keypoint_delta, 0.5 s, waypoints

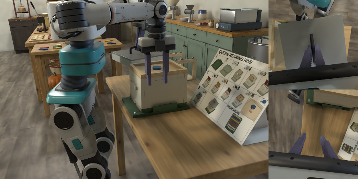R 75 312 916, 0 100 0, 96 0 27, 54. L 9 295 1455, -23 97 -12, -49 -1 87, 11. Base. Camera 529, -1 35 94, 100 4 0

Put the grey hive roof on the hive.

R500500500500500500500500500 L550407490516500468516500497 B500500500
